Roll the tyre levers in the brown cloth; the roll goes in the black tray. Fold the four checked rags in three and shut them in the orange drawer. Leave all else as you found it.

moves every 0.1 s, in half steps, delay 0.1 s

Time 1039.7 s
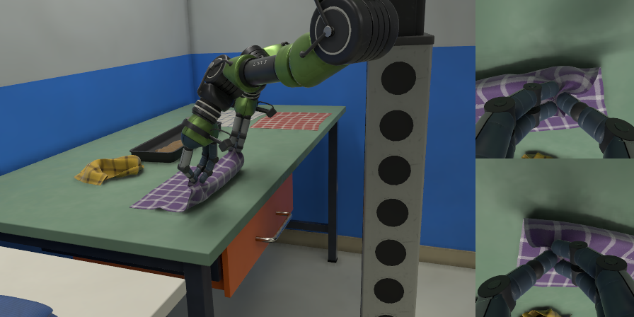C516 R493576556471595490501490401000t500494645i512506647m488506647e580500587 L471577501486595527429510430000t500511645i512496647m488496646e542499433

R479520506502500491500 L484520503494500493500
R477524507501498489500 L482522503492500494500
R475524507501498489500 L481522506492500494500
R473526508501498489500 L481524506491500492500
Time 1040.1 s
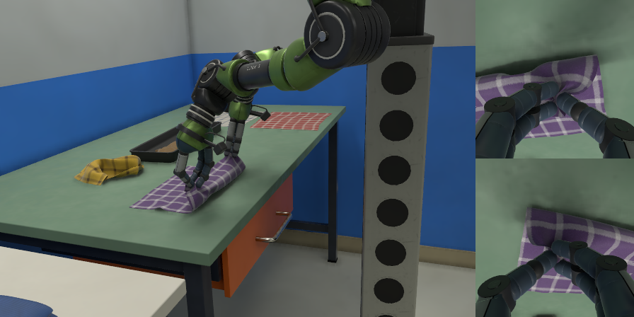C516 R490579557476597490501490400000t500494645i512506647m488506647e578501584 L469580502489596524430510430000t500511645i512495647m488496646e540501436

R473526508501498489500 L479522506491498492500
R475526507500498487500 L481524506491498490500
R475526507500498487500 L479522506491498490500
R477526507500498487500 L481524506491500490500
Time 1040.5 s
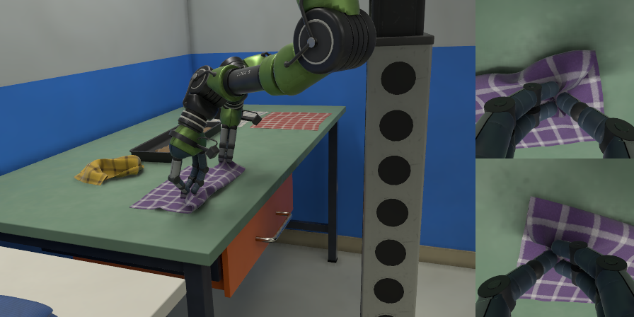C516 R486584558483598490501490400000t500494645i512506647m488506647e573504579 L466584503494598519431510429000t500511645i512495647m488496646e537503442

R477526507500498487500 L481522506491500490500
R481524506500498487500 L485522504491500492500
R485520504499498490500 L487518504492500494500
R490514503 L492514502494500495500
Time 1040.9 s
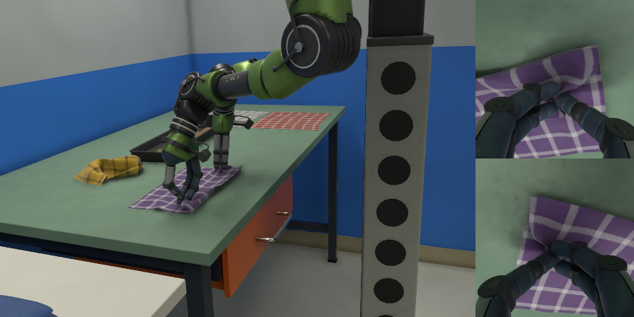C516 R482588559491599490502490400000t500494645i512506647m488506647e565506574 L462588503499599514431510428000t500511645i512495647m488496646e532505449

R494510502499500496500 L494510502497500497500
hold
hold
hold
